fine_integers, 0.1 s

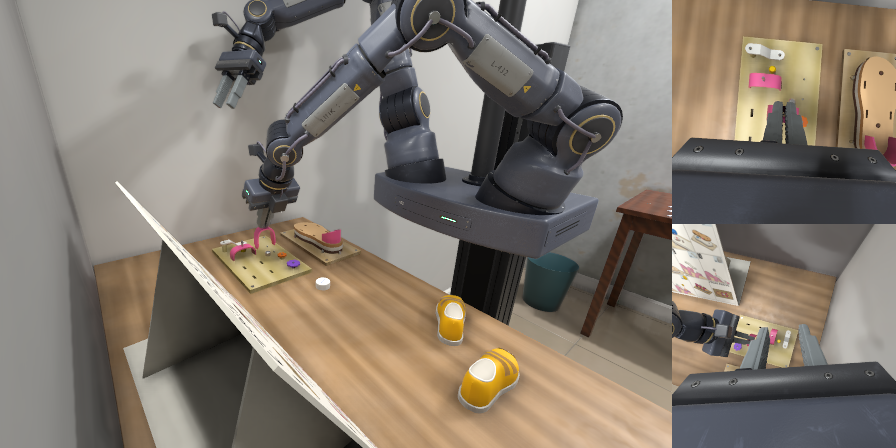R 499 -354 1155, 54 21 -82, 36 -93 0, 35. L 478 -231 894, 2 -50 -86, -100 -3 -1, 3. Base. Camera 767 447 1173, -55 -75 -37, -81 59 2
49917,-35389,115504,-28410,-5308,-9012,3520,47761,-23137,89394,19544,-19060,5371,344,0,0,0

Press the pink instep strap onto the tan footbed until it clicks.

49900,-35395,115514,-28417,-5308,-9013,3520,43235,-23586,90810,19539,-19052,5348,0,3,-2,0
